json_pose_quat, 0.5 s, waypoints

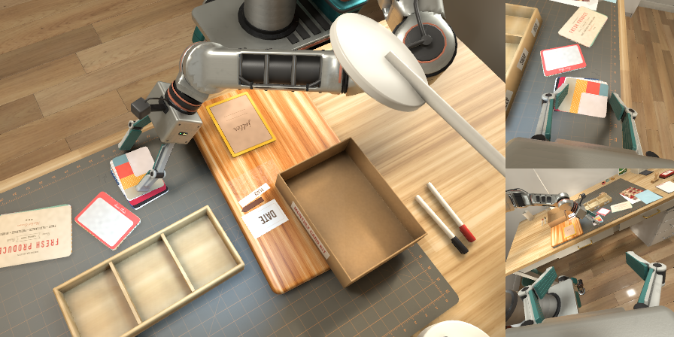R 483 -76 1037, 9 80 -59, 97 -19 -12, 144. L 624 419 775, 63 -2 -78, -7 -100 -3, 94. Camera 668 861 1532, -28 -37 -88, -86 51 6
{"right": {"position": [0.483, -0.076, 1.037], "rotation": [0.325, -0.706, -0.546, -0.313], "gripper": 0.144}, "left": {"position": [0.624, 0.419, 0.775], "rotation": [0.002, -0.942, 0.037, -0.333], "gripper": 0.094}}

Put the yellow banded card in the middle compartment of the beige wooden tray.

{"left": {"position": [0.624, 0.418, 0.779], "rotation": [0.002, -0.942, 0.032, -0.333], "gripper": 0.090}}
